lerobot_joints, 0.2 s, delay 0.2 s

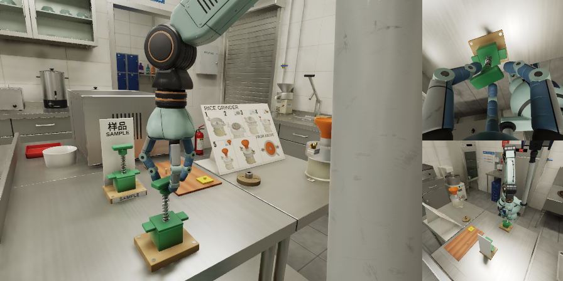R joints -40 4 120 -7 49 171, 282 245 159, 0 1 -100, -59 -81 0, 42, tips 0 -29 147, 26 15 147, -25 15 147. Torso joints 254. Base. Camera -150 365 356, 87 -42 -24, -43 -90 4
{"j1.pos": -40.5, "j2.pos": 4.3, "j3.pos": 119.5, "j4.pos": -7.1, "j5.pos": 49.4, "j6.pos": 170.6, "grip.pos": 30, "thumb_x.pos": 0.0, "thumb_y.pos": -29.0, "thumb_z.pos": 146.5, "index_x.pos": 25.5, "index_y.pos": 14.7, "index_z.pos": 146.5, "middle_x.pos": -25.3, "middle_y.pos": 14.7, "middle_z.pos": 146.8, "t1.pos": 254.1, "forward.pos": 0.0, "left.pos": 0.0, "turn_left.pos": 0.0}

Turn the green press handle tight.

{"j1.pos": -40.9, "j2.pos": 2.8, "j3.pos": 117.7, "j4.pos": -6.8, "j5.pos": 53.0, "j6.pos": 139.3, "grip.pos": 30, "thumb_x.pos": 0.0, "thumb_y.pos": -29.3, "thumb_z.pos": 146.5, "index_x.pos": 25.6, "index_y.pos": 14.2, "index_z.pos": 146.5, "middle_x.pos": -26.1, "middle_y.pos": 15.3, "middle_z.pos": 146.7, "t1.pos": 254.1, "forward.pos": 0.0, "left.pos": -0.1, "turn_left.pos": 0.0}
